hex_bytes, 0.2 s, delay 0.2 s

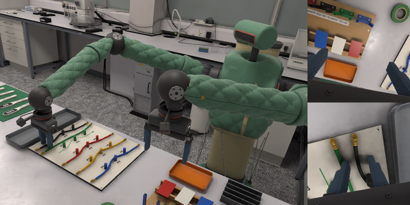R -402 639 845, 0 100 0, -85 0 52, 34. L 72 438 574, 0 100 0, -90 0 44, 110. Camera 653, 4 44 90, 100 -8 0

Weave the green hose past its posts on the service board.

7F27A66AD808800735BAE7FC7FB7FC800800800000
